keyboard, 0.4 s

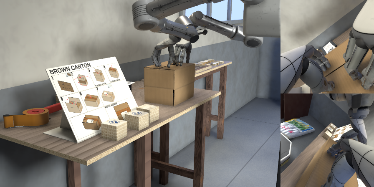R 236 283 1876, -2 100 -2, -53 -3 -85, 104, tips 9 -10 132, 25 113 135, 5 113 135, -12 113 131. L 121 280 1795, -2 100 2, 85 3 -53, 38, tips 14 -22 134, 24 -78 135, 6 -75 135, -11 -79 131. Base. Camera 485, 0 24 97, 100 0 0

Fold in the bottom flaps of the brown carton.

R> x13 middle 1 0 -1 L> f1 index 1 -1 0 middle 0 -2 1
